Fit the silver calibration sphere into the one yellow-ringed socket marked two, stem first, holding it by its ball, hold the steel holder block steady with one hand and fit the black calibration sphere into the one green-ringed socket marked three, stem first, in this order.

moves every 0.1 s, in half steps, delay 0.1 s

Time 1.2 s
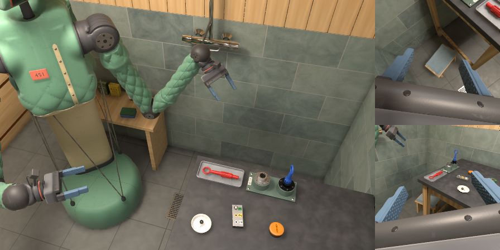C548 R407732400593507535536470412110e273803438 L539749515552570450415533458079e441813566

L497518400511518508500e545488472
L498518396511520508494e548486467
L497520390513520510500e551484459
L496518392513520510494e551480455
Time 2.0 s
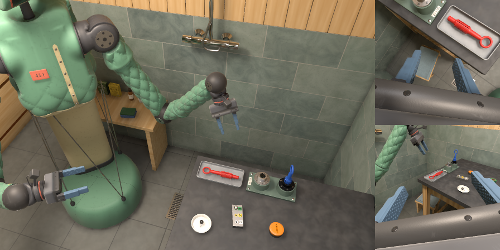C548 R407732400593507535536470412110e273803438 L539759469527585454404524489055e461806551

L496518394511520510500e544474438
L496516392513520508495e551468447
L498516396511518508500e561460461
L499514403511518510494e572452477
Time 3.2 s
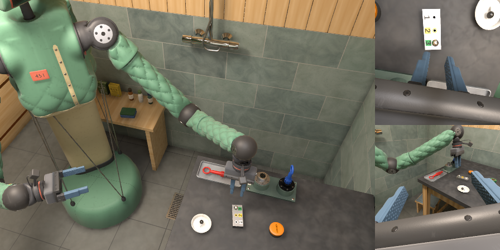C548 R407732400593507535536470412110e273803438 L540776403492597476406501533027e494779518

L495540483500504502500
L495534493
R498498502 L496520497
L498506500
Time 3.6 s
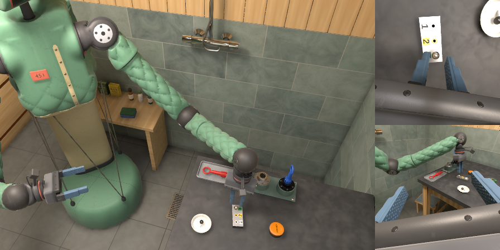C548 R407732400593507535536470412110e273803438 L539784401491597476406499535027e492780517

hold
L498496502
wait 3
L496492501
hold
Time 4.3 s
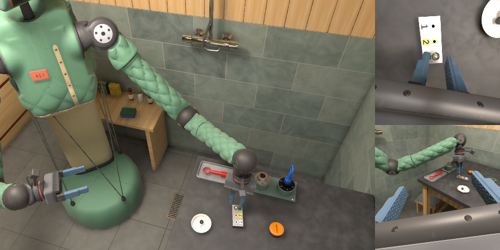C548 R407732400593507535536470412110e273803438 L539784401491597476406500535027e492780517

hold
L498494502
hold
L498496502
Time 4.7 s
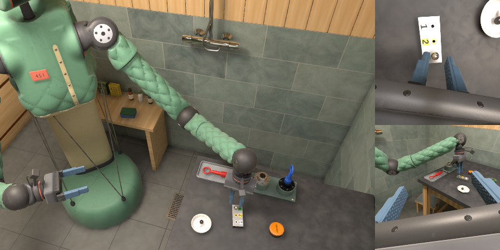C548 R407732400593507535536470412110e273803438 L539784401491597476406500535027e492780517

L498502500
L498510500
L498516498
L499520496498498500497
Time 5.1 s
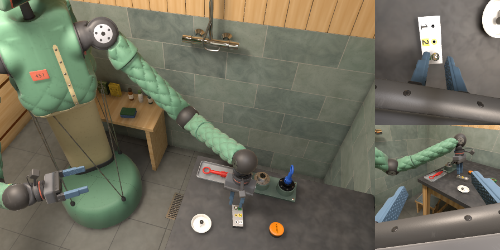C548 R407732400593507535536470412110e273803438 L539786400491597476406500535027e491781518

L499520496
L498516498
L498512500
L496510499
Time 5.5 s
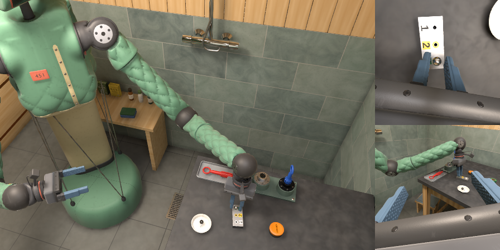C548 R407732400593507535536470412110e273803438 L540791399491596475406500534024e490782518

hold
hold
hold
L498496502500500498476
hold
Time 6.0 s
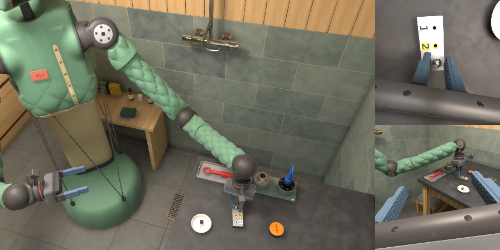C548 R407732400593507535536470412110e273803438 L540792399491596475406500534024e490783518

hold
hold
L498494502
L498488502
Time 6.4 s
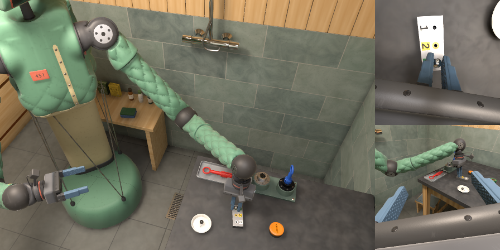C548 R407732400593507535536470412110e273803438 L540792399492597475406501534014e490783518

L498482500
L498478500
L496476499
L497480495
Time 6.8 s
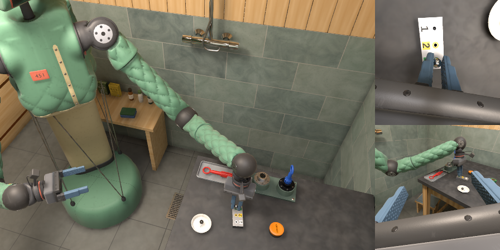C548 R407732400593507535536470412110e273803438 L539788399492597475406501534015e491782517

L498486490e507486483
L497490481
L495492477
L493498477
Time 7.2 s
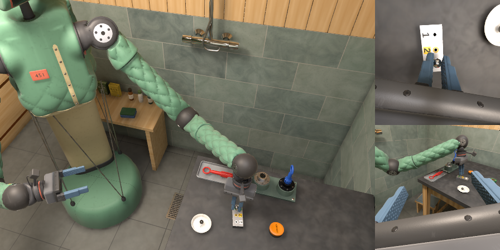C548 R407732400593507535536470412110e273803438 L539786396492597475406500534014e491780515

L495500479
L498500488
L499500496
L498500502
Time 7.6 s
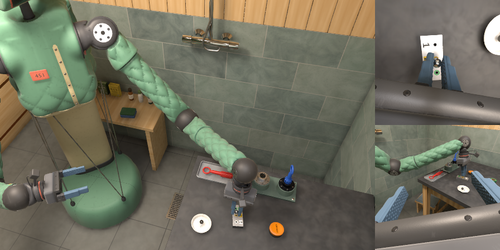C548 R407732400593507535536470412110e273803438 L539787392492597475406501534014e491779512

hold
hold
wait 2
L498500502
L498502502
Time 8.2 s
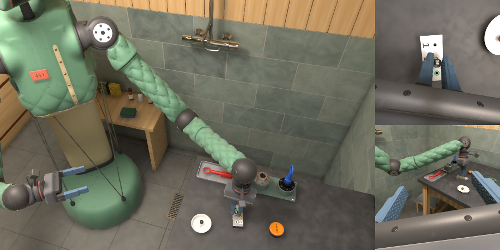C548 R407732400593507535536470412110e273803438 L539788392492597475406501534014e491779512

L498504502
L498504500
L498506500
L498508502
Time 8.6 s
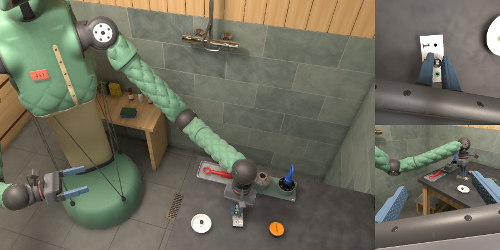C548 R407732400593507535536470412110e273803438 L539790392492597475406501534014e490780512

L498506502
L498504502
hold
hold
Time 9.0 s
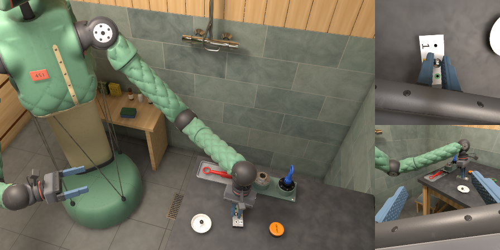C548 R407732400593507535536470412110e273803438 L539792392492597475406501534014e490780512

L496496501500500500510
L498496502500500500506
hold
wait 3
L498484500
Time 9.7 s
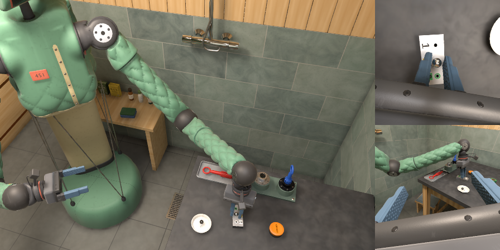C548 R407732400593507535536470412110e273803438 L539792392492597475406500534020e490780512

L496472501
L491464505496500501500
L485464506491498503500
L471468506483496505500
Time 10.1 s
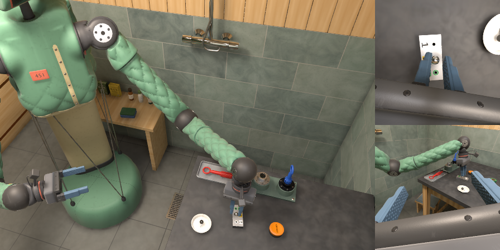C548 R407732400593507535536470412110e273803438 L538787393491596473406501534020e490780512

L457476503475494506503
L447486502470492510500e456548526
L443492501466492509500
L443496501466492509500
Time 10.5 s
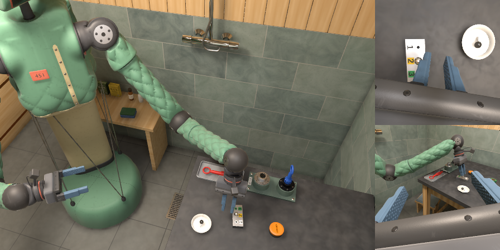C548 R407732400593507535536470412110e273803438 L528782393488587452404502528023e480791519

L443496503466492511500
L443494503466490511500
L443494503466490509503
L443496501466492509500
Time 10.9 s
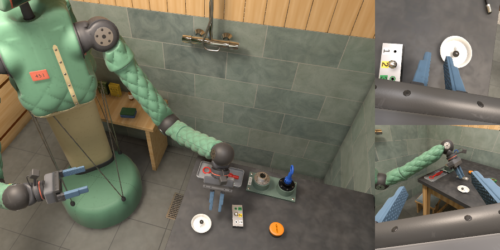C548 R407732400593507535536470412110e273803438 L516782394486571431402501521026e464802525

L448502498468492509500
L460512494477494507500
L471520489483496503500
L482524487491498503500
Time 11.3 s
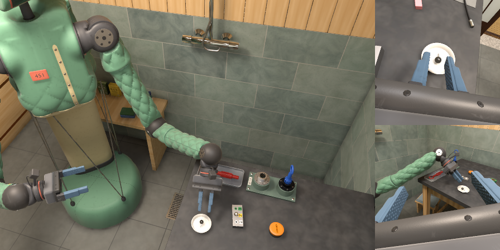C548 R407732400593507535536470412110e273803438 L507784392487557419401500516026e448810528

L490524486
L495514493498500500500
hold
R498496502
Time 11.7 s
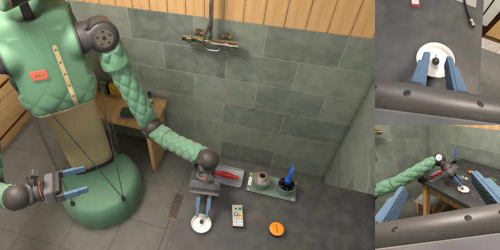C548 R407732400593507535536470412110e273803438 L506788390486555418401500516026e446810528

hold
L500498500
L499506496
L497514491
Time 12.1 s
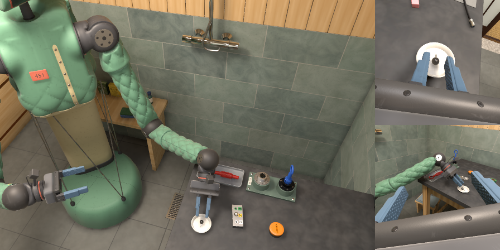C548 R407732399593507535536470412110e273803438 L506788390486555418401500516026e446810528

L496520489500498500500
L496520489500498500497
L495516491
L497512493
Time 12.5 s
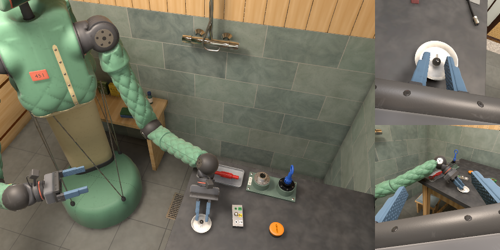C548 R407732399593507535536470412110e273803438 L506793388487555417401500515023e444811527

hold
L498500500
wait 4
L500496502500500500477
hold
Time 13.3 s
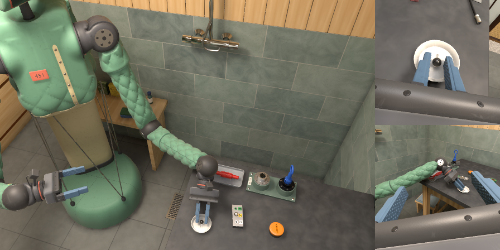C548 R407732399593507535536470412110e273803438 L506795387487555417401500515023e443811527

hold
hold
L498490500
L498480502500502498500
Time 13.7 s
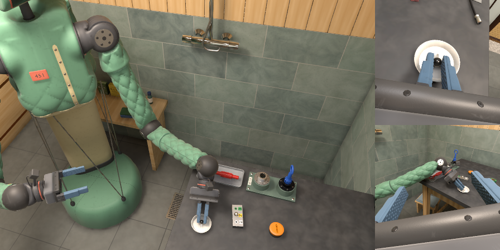C548 R407732399593507535536470412110e273803438 L506794387487555418401500515014e444811527

L502470502501508494500
L507466505500516488500e549482499
L511466506499528482500
L517472509498538473500
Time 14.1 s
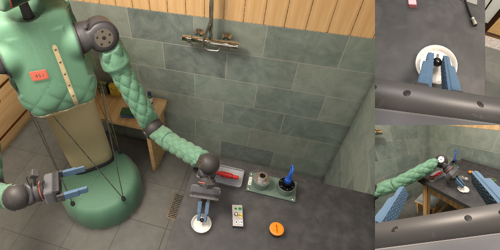C548 R407732399593507535536470412110e273803438 L506790387485556419402504521014e449809527

R510502502500502502500 L519478509499544469500
R533512499501504504500 L522480512499548465500
R557522499503506507500 L522480514500550464500
R579532498504510511500 L524484514500552464500
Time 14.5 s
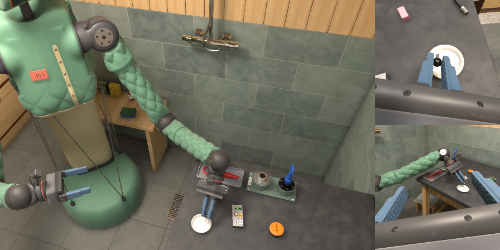C548 R412734399594509534535471411110e277803437 L511785389472562426421528554014e471799530

R592536496504512513500e568502492 L522486512498554463500
R598538495504512513500e578502494 L522488514498554461500
R596540497504512513500e574500495 L522490514500552462500
R592538496504514513500e572498495 L524490514500552462500
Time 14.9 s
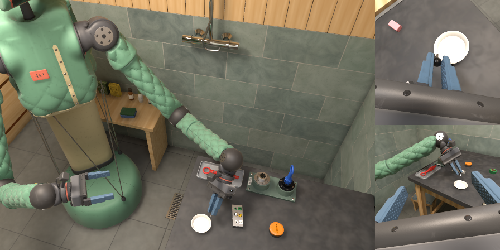C548 R433743398595517527530477407110e292803436 L517783392464570439459546578014e487788531

R590536496504514513500e576496495 L522490512500550464500
R596538497506512513500e582494496 L522492512499548465500
R598538495506512513500e585492499 L520494513499548465500
R598540495504514515500e587490503 L522494514498550463500
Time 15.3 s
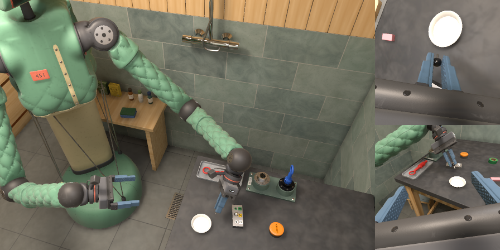C548 R452750398595524520524483405110e303803436 L521782394463579451498552586014e496781531

R600540497504514515500e590488504 L524494514498552461500
R600540497504514515500e588484506 L524496512500552464500
R600540495506514513500e590480506 L524496512500552462500
R600540495506514513500e594476506 L526496512500552462500
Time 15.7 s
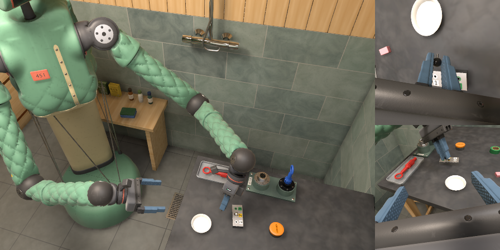C548 R474760397594533512517488402110e321801437 L527782396470588464544547577014e505771531

R598542495504514515500e594474508 L526496512500552462500
R598538495504514515500e596470509 L526498512498552461500
R596538497504514513500e592466508 L526498512498552463500
R589536498504512513500e577456486 L524498512500550464500
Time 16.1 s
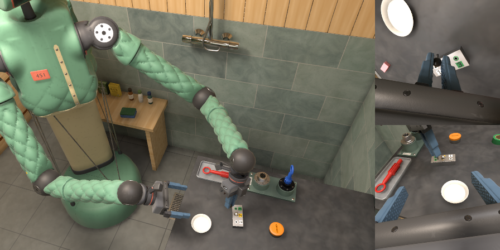C548 R499771396590543504507494400110e344794440 L534783399486595473584525547014e513761534

R589536498504512513500e568444464 L523498510499546465500
R592536494504514513500e567430446 L517504507498538471500
R590538496506512513500e564418437 L511510506499526482500
R586538495504512513500e563408433 L507514505500518488500
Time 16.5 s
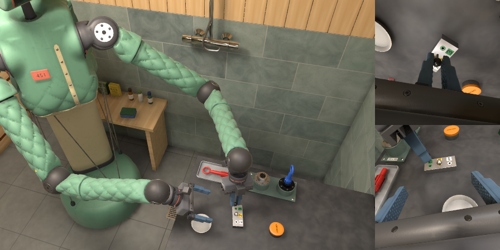C548 R520780395585552498499498400110e357781431 L539784401500597475598504518014e517756537

R566534494503510509500e555418444 L502514502499510494500
R541526494501506504500e545442471 L498510502
R519516497502502502500e533466493 L496502501
R506504501e524480502
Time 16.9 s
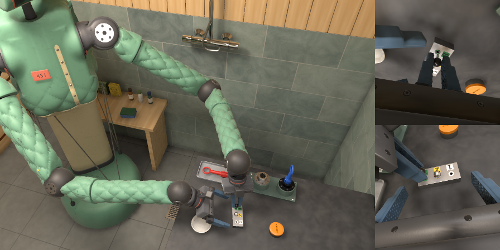C548 R533787394582557494493500400110e364770423 L540788401502597475599500511014e517756538

Re518490503 L498496502
R498496502
hold
hold
